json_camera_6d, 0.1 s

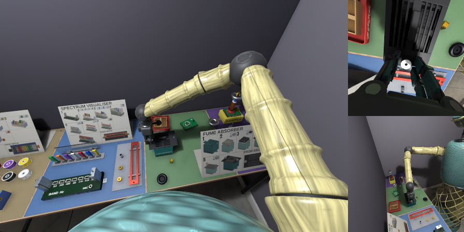R -154 145 849, 0 70 71, 8 71 -70, 36. Base. Head 6 46. Camera 845, 0 -70 -72
{"arm": {"position": [-0.154, 0.145, 0.849], "rotation": [0.997, -0.053, 0.054, 0.075, 0.709, -0.701], "gripper": 0.036}, "base": [0.000, 0.000, 0.000], "head": [0.101, 0.800]}

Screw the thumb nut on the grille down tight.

{"arm": {"position": [-0.154, 0.145, 0.849], "rotation": [0.877, -0.345, 0.336, 0.481, 0.625, -0.614], "gripper": 0.036}, "base": [0.000, 0.000, 0.000], "head": [0.103, 0.801]}
